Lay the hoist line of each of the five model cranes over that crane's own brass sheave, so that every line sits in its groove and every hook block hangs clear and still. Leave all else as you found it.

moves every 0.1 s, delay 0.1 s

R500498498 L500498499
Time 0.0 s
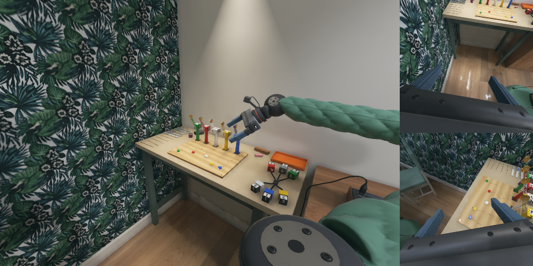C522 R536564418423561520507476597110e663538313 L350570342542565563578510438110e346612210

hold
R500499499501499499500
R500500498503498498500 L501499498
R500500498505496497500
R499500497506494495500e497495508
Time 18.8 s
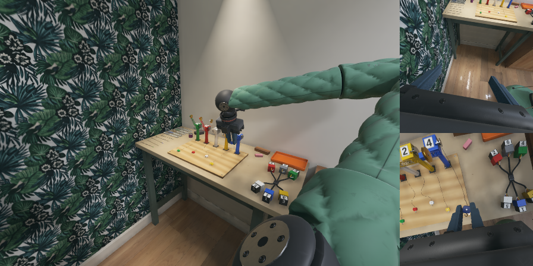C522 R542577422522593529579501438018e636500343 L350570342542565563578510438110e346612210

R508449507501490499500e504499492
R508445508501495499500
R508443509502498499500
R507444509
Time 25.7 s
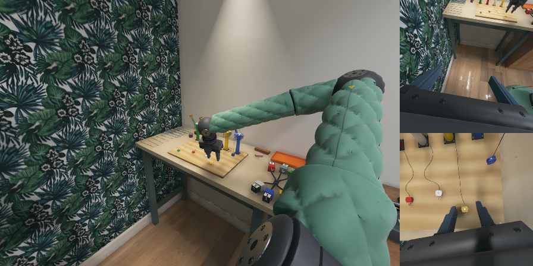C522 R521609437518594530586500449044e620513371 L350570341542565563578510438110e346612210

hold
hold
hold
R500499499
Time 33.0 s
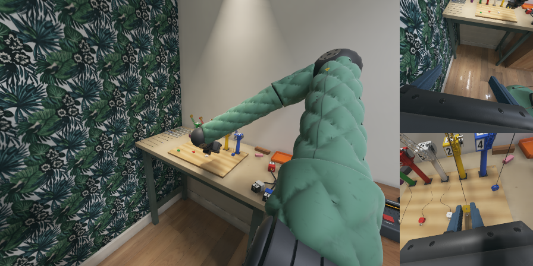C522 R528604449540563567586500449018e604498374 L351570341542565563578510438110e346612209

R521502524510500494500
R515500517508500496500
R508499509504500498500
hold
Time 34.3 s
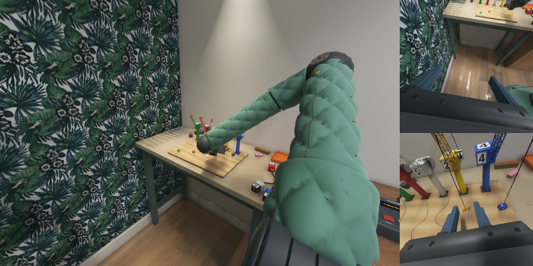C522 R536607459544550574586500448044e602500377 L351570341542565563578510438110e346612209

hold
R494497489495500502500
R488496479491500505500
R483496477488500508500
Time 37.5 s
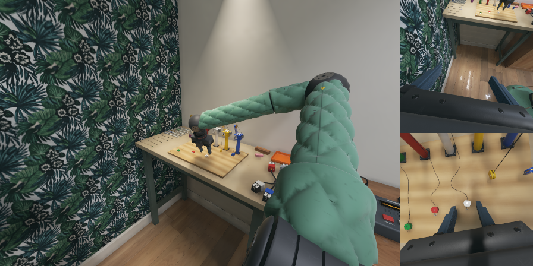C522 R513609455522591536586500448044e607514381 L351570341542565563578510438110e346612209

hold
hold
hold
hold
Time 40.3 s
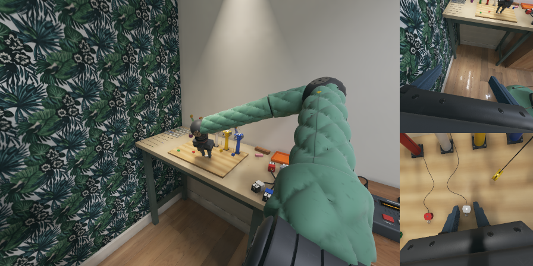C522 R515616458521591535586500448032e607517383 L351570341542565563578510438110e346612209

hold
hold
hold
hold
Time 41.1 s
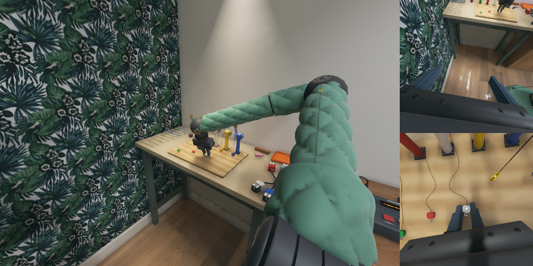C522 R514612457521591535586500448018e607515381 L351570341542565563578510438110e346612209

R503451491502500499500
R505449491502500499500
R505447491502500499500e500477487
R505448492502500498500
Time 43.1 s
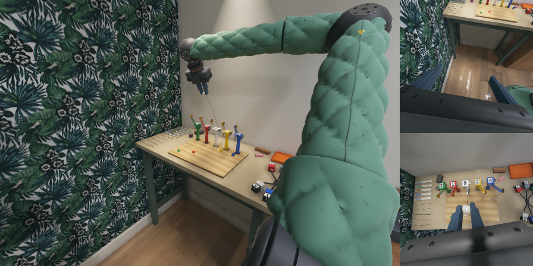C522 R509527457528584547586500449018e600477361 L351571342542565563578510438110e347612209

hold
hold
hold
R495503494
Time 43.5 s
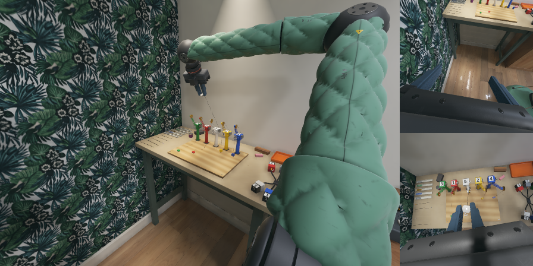C522 R507528456528583547586500449018e599477361 L351570341542565563578510438110e346612209

R491508489
R489512486
R489514485
R488517483e488499507
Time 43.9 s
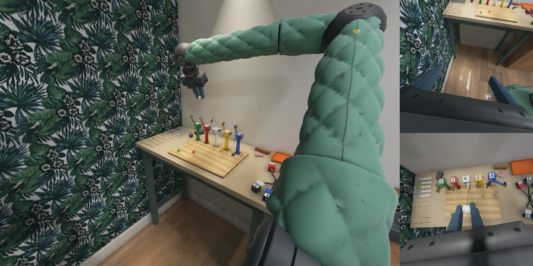C522 R504532453529583547586500448018e598476362 L351570341542565563578510438110e347612210

R487521483e487499508
R487526482e486502511
R487533481e486505514
R488539483e486508516
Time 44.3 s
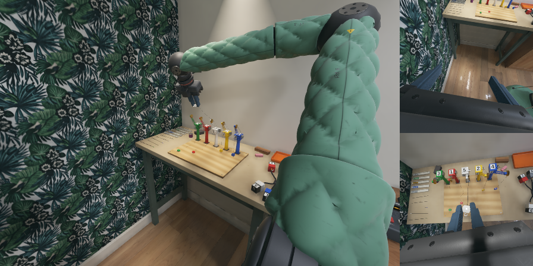C522 R499541446529583547586500449018e596476363 L351570341542565563578510438110e347612210

R491544486e486510518
R494550490e486513521
R497551495501500500500
R503551501502500499500
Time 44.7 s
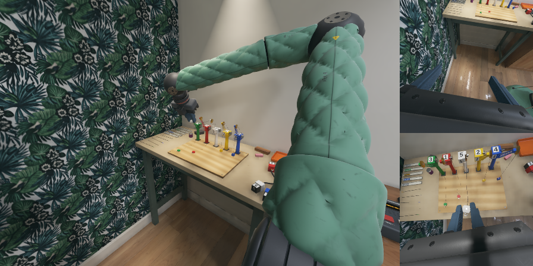C522 R494561441529583547586500449018e592480369 L351570342542565563578510438110e347612210

R507552506504500498500
R512548512507500496500
R516545517509500495500
R520540523511499494500
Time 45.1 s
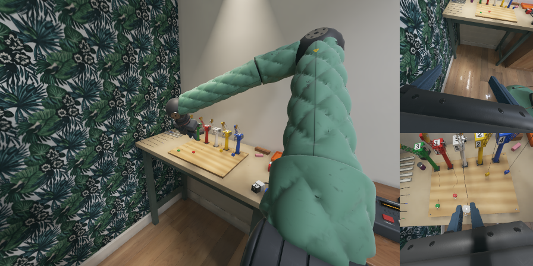C522 R497584444532579552586500448018e588486376 L351570341542565563578510438110e347612209

R524536527512499493500
R527530531512500493500
R527522531512500493500e481512516
R526514530511500494500e483510513
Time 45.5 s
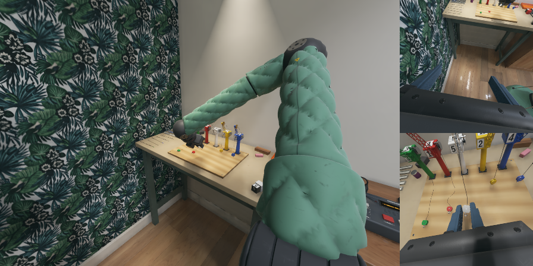C522 R507600456538567564586500449018e583491382 L351570341542565563578510438110e347612209

R524509528510500494500
R522504524508500495500
R520501521506500496500
R512499513504500498500
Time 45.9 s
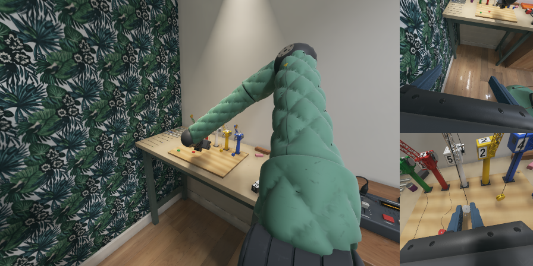C522 R517606468544554572586500448018e580493385 L351570341542565563578510438110e347612209

R506498505
hold
hold
hold
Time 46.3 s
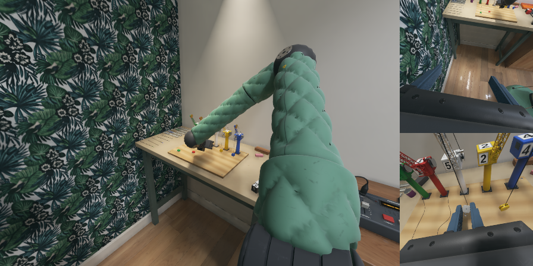C522 R520606472545550574586500448018e580494385 L351570341542565563578510438110e347612209

hold
R500498499501500500526
hold
hold
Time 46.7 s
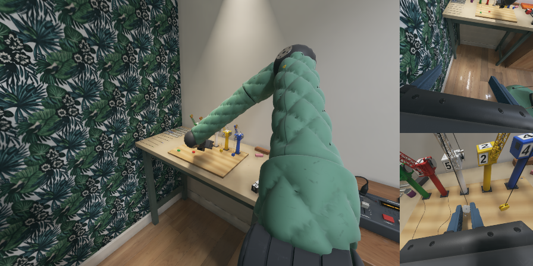C522 R520606472545550574586500448018e579494385 L351570341542565563578510438110e347612209

hold
R501498498
hold
hold
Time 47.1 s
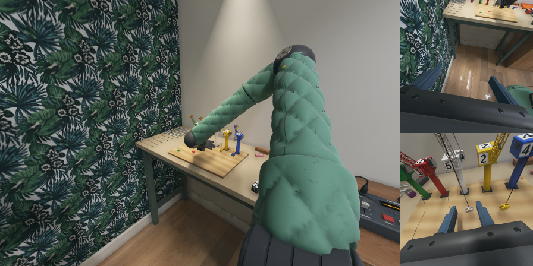C522 R520606472545550574586500448044e579494385 L351570341542565563578510438110e347612209

hold
R495497490496500502500
R489496481491500505500
R484495477489499507500
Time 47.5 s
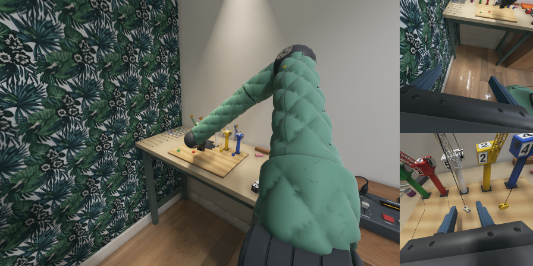C522 R519607470544552573586500448044e580494385 L351570341542565563578510438110e347612209

R482497479487499508500
R481500488486500508500
R479502497486500508500
R478503502486500508500
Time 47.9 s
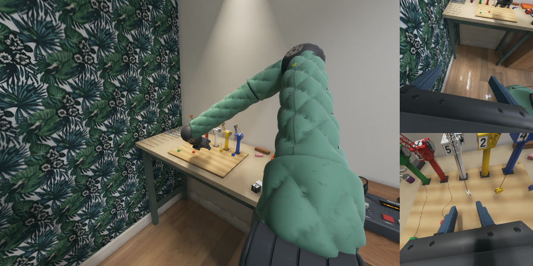C522 R512606463537569562586500449044e585494383 L351570341542565563578510438110e347612210

R479502504487500509500
R479502505487500509500
R479501505487500508500
R478502505486500508500
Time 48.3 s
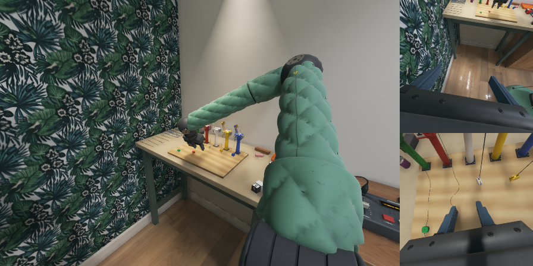C522 R502608465528584547586500449044e587502386 L351570341542565563578510438110e347612209

R480502505487500508500
R487500503492500506500
R495499500497500503500
R498497498
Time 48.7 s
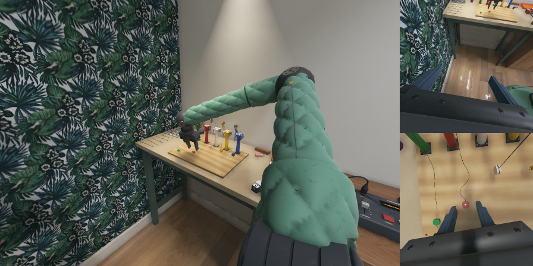C522 R494610467519593531586500449044e586510390 L351570341542565563578510438110e347612209

hold
R501498499500500500500
hold
R501498499
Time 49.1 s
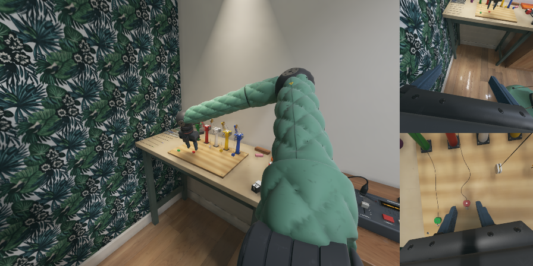C522 R494610468518594530586500449044e586510391 L351570341542565563578510438110e347612209

R501497498500500500488
R501502500e489501505
R503510502e488505507
R504515504e489508508
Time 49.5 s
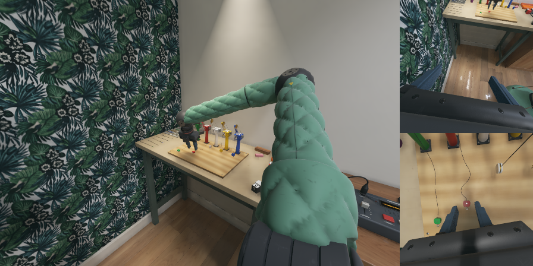C522 R494610468518594530586500449032e586510391 L351570341542565563578510438110e347612209

R504514504e490509508
R502508502e490507507
Re491504505
R501498498
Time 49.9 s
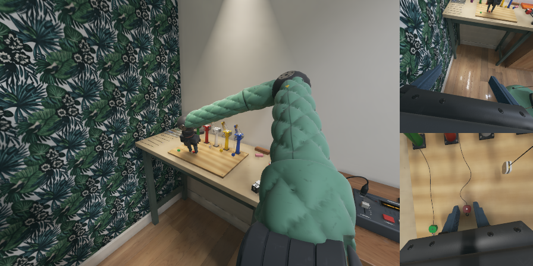C522 R495617470518594530586500449031e585513392 L351570341542565563578510438110e347612209

R501498498500500500468
hold
hold
hold
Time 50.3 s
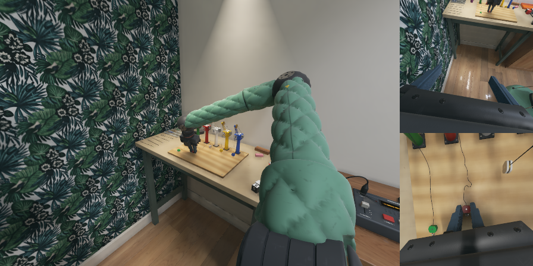C522 R495617470518594530586500449018e585513392 L351570341542565563578510438110e347612209

hold
hold
hold
hold
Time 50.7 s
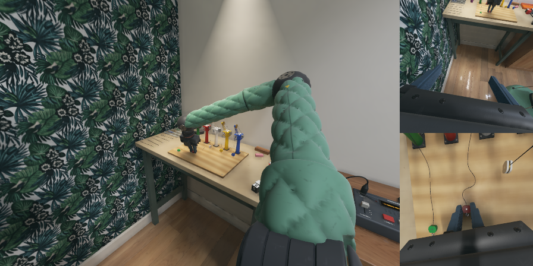C522 R495617470518594530586500449018e585513392 L351570341542565563578510438110e347612209

hold
R500487498
R500475497
R502463494
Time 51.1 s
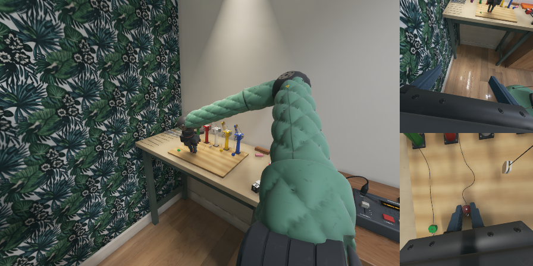C522 R495615469518594530586500449018e585512392 L351570341542565563578510438110e347612209

R505458492e501485493
R508452490502500499500
R510448489
R511448489502500498500
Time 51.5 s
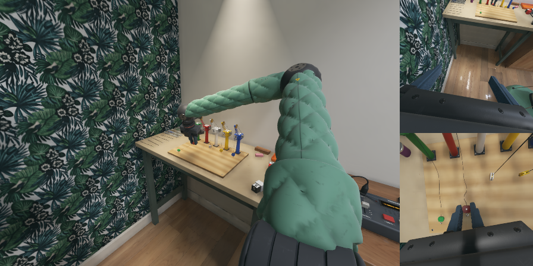C522 R496599467518593531586500449018e590506387 L351570341542565563578510438110e347612209

R511448492e503479487
R510448494502500498500e500479488
R508446496e499480489
R506446498502500499500e496482491
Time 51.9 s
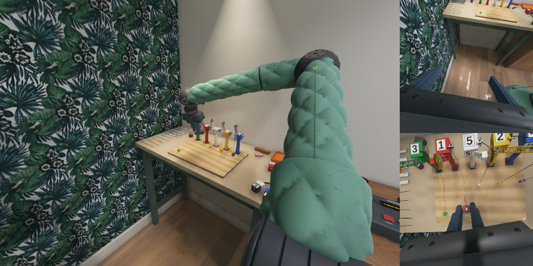C522 R500577464520592534586500449018e595497379 L351570341542565563578510438110e347612209

R505446501e492482492
R504446503501500499500
R504446504501500499500
R504446504502500499500
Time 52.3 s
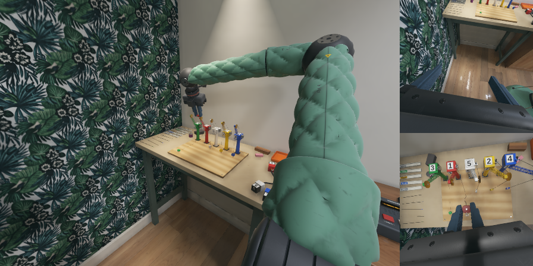C522 R503552465521591535586500449018e595487373 L351570341542565563578510438110e347612209

R503446504502501499500
R502447504502501499500e482480495
R498451505502500499500e478480496
R488467507503500498500
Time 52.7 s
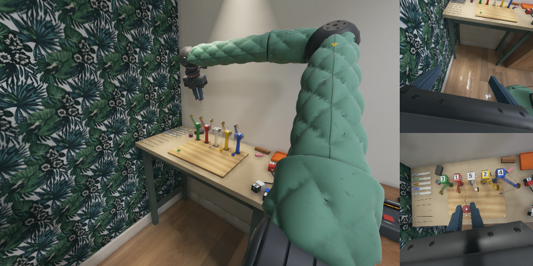C522 R504533467522590537586500448018e593481369 L351570341542565563578510438110e346612209

R477487507504500498500
R474501502503500498500
R478508494502499499500
R488506491502499500500 L501498498
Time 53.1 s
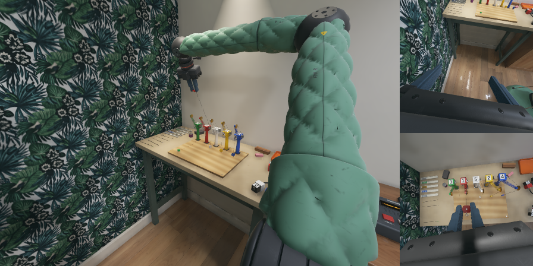C522 R496526470525588540586499448018e584475370 L351570341542565563578510438110e347612210

R496501493501500500500
hold
hold
hold
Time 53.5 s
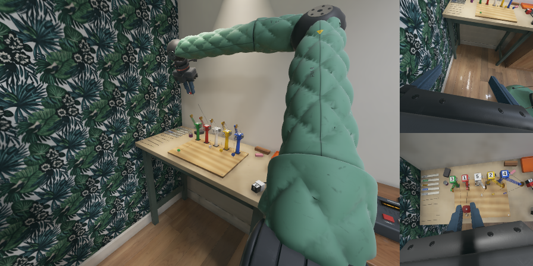C522 R492528468525587542586500449018e582475370 L351570341542565563578510438110e347612209

R496503494
R492508488
R490512485
R489514485
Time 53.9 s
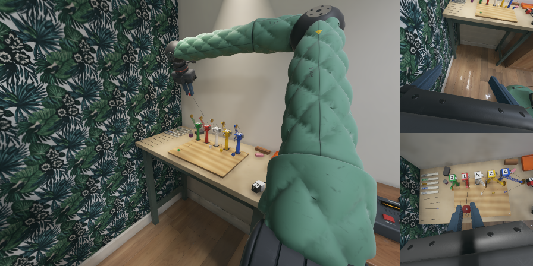C522 R491530466525587542586500449018e582475370 L351570341542565563578510438110e347612209

R488518483e487499506
R488520483e486499506
R487526482 L500498498
R487532482
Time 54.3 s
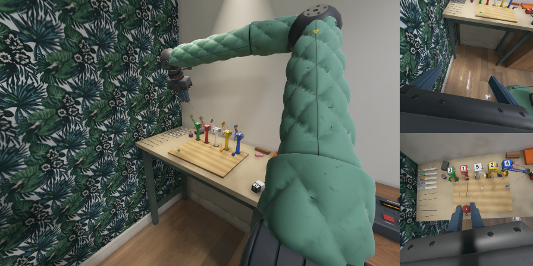C522 R486538460525587542586500449018e580474370 L351570341542565563578510438110e347612209

R488539483
R491544486
R494548490e484511516
R498552494501500500500e482512517
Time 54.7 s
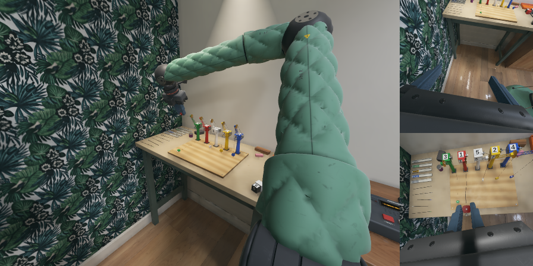C522 R480555454525587542586500449018e578477374 L351570341542565563578510438110e347612210

R502550500503500499500
R506551506504500498500
R512548512507499496500
R517546518509499495500
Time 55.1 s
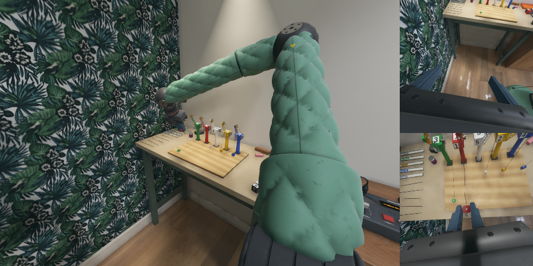C522 R481578454527585545586500448018e573482380 L351570341542565563578510438110e347612209

R521541523512500493500
R523536527514500492500e468509515
R525528530515500492500
R527522531514500492500
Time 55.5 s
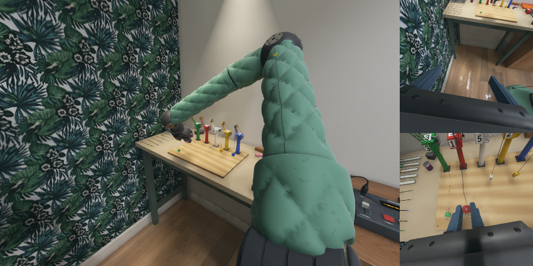C522 R489597464535574558586500449018e566486385 L351570341542565563578510438110e347612209

R527515531513500492500
R525509528512500493500
R522504525510500494500
R519500521508500495500
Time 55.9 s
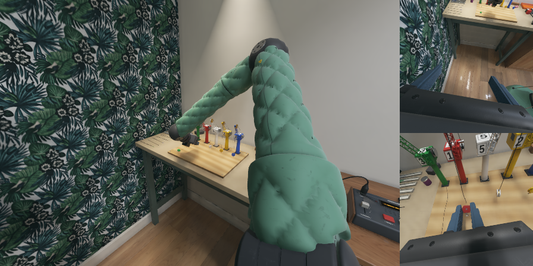C522 R500606477542558570586500449018e560490388 L351570341542565563578510438110e347612209

R512498513505500497500
R505498505503499499500
hold
hold
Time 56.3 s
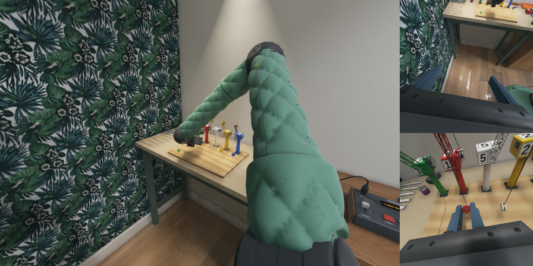C522 R505607484544550574586500449018e558491390 L351570341542565563578510438110e347612209

hold
R500497499500501500526
hold
hold
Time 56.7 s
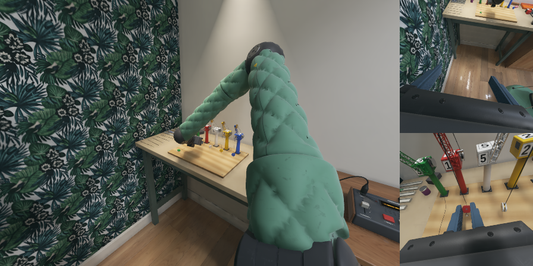C522 R505606484545550574586500449021e558491390 L351570341542565563578510438110e347612209

hold
hold
hold
hold
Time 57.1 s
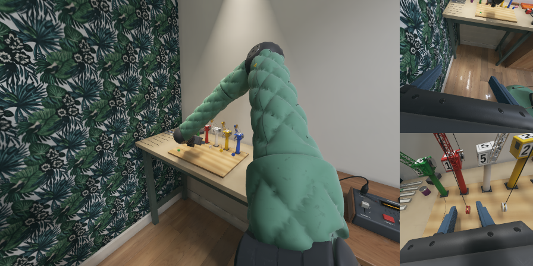C522 R505606484545550574586500448044e558491390 L351570341542565563578510438110e347612209

hold
R495497489496500503500
R489496480491500505500e503499499
R484496476488499507500e504499499
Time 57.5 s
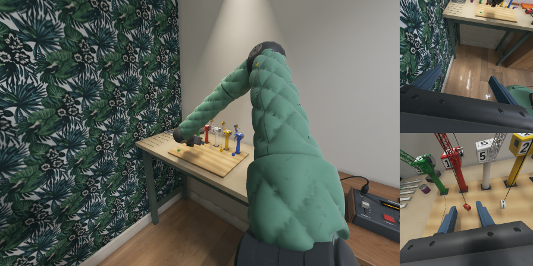C522 R504606481543554572586500449044e559491389 L351570341542565563578510438110e347612209

R479498477487499508500e505504501
R475500484486498508500
R472501491485497508500
R469501496485497508500
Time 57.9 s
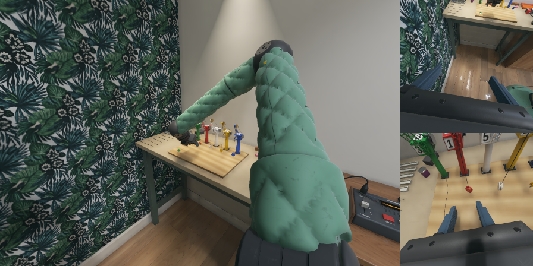C522 R492606474533574559587499451044e564492389 L351570341542565563578510438110e347612209

R469501497486496508500
R469502497486496508500
R470501497486496507500
R471500497487496507500
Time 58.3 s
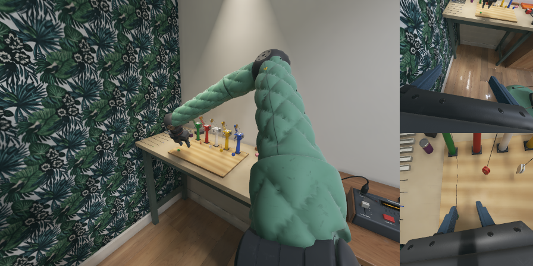C522 R479608473522588543590499456044e564498392 L351570341542565563578510438110e347612209

R474500497488496507500
R483500498492498505500
R493499498496499502500
hold
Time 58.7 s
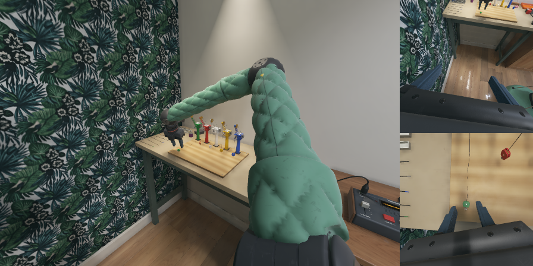C522 R471609472515593532591500459044e563502395 L351570341542565563578510438110e347612209

R500497498
hold
hold
hold
